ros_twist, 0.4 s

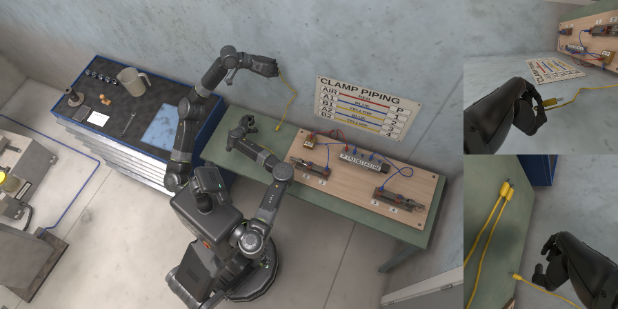R 544 200 87, 71 -34 -62, 44 90 0, 11, tips 18 28 106, 17 66 108, 7 44 74, -10 40 66, -21 39 60. L 643 128 478, 77 0 -64, 0 100 0, 0, tips 17 -39 106, 19 -52 109, 6 -45 62, -10 -43 56, -22 -42 50. Base. Camera -91 -534 1594, 25 42 -87, 66 -73 -16

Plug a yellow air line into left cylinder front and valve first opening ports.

right_twist: {linear: {x: 0.000, y: 0.000, z: 0.000}, angular: {x: 0.00, y: 0.00, z: 0.00}}
right_gripper: {position: 0.011}
right_thumb: {thumb_x: 0.000, thumb_y: 0.000, thumb_z: 0.000}
right_index: {index_x: 0.000, index_y: 0.000, index_z: 0.000}
right_middle: {middle_x: 0.000, middle_y: 0.000, middle_z: 0.000}
right_ring: {ring_x: 0.000, ring_y: 0.000, ring_z: 0.000}
right_little: {little_x: 0.000, little_y: 0.000, little_z: 0.000}
left_twist: {linear: {x: 0.000, y: 0.000, z: 0.000}, angular: {x: 0.00, y: 0.00, z: 0.00}}
left_gripper: {position: 0.000}
left_thumb: {thumb_x: 0.000, thumb_y: 0.000, thumb_z: 0.000}
left_index: {index_x: 0.000, index_y: 0.000, index_z: 0.000}
left_middle: {middle_x: 0.000, middle_y: 0.000, middle_z: 0.000}
left_ring: {ring_x: 0.000, ring_y: 0.000, ring_z: 0.000}
left_little: {little_x: 0.000, little_y: 0.000, little_z: 0.000}
cmd_vel: {linear: {x: 0.000, y: 0.000}, angular: {z: 0.000}}
